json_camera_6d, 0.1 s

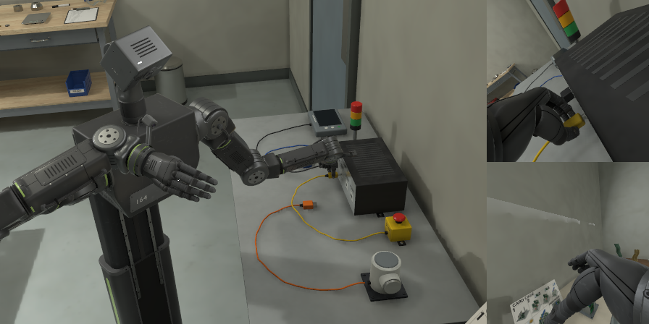R -74 35 1066, 87 37 32, 30 11 -95, 81, tips 13 -10 103, 18 89 104, 3 90 105, -11 90 102, -24 88 86. L 331 41 2054, 19 81 56, 11 55 -83, 14, tips 13 -25 105, 20 -51 106, 5 -52 105, -8 -36 47, -18 -35 43. Base. Camera 1224, -6 -84 -54
{"right": {"position": [-0.074, 0.035, 1.066], "rotation": [0.391, -0.920, 0.015, 0.300, 0.112, -0.947], "gripper": 0.081, "thumb": [0.013, -0.010, 0.103], "index": [0.018, 0.089, 0.104], "middle": [0.003, 0.090, 0.105], "ring": [-0.011, 0.090, 0.102], "little": [-0.024, 0.088, 0.086]}, "left": {"position": [0.331, 0.041, 2.054], "rotation": [0.976, -0.215, -0.012, 0.111, 0.551, -0.827], "gripper": 0.014, "thumb": [0.013, -0.025, 0.105], "index": [0.020, -0.051, 0.106], "middle": [0.005, -0.052, 0.105], "ring": [-0.008, -0.036, 0.047], "little": [-0.018, -0.035, 0.043]}, "base": [0.000, 0.000, 0.000]}

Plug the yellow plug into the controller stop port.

{"right": {"position": [-0.074, 0.035, 1.066], "rotation": [0.390, -0.921, 0.016, 0.300, 0.111, -0.948], "gripper": 0.081, "thumb": [0.013, -0.010, 0.103], "index": [0.018, 0.089, 0.104], "middle": [0.003, 0.090, 0.105], "ring": [-0.011, 0.090, 0.102], "little": [-0.024, 0.088, 0.086]}, "left": {"position": [0.336, 0.040, 2.055], "rotation": [0.976, -0.216, -0.013, 0.110, 0.551, -0.827], "gripper": 0.000, "thumb": [0.014, -0.037, 0.101], "index": [0.019, -0.045, 0.104], "middle": [0.005, -0.048, 0.103], "ring": [-0.008, -0.036, 0.047], "little": [-0.018, -0.035, 0.043]}, "base": [0.000, 0.000, 0.000]}
